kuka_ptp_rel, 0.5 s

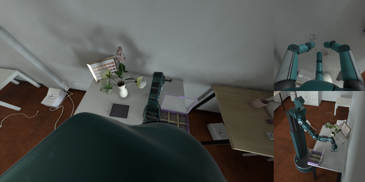R joints -23 31 73 -14 -67 -159, 581 189 88, 0 -1 -100, -100 -6 0, 30, tips 0 -23 153, 20 12 152, -20 12 152. Torso joints 679. Base. Head 38 58. Camera 84 43 809, 42 33 -85, 62 -79 0

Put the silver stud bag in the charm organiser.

PTP_REL {A1 0.66, A2 4.37, A3 -11.27, A4 3.41, A5 7.43, A6 -4.82}
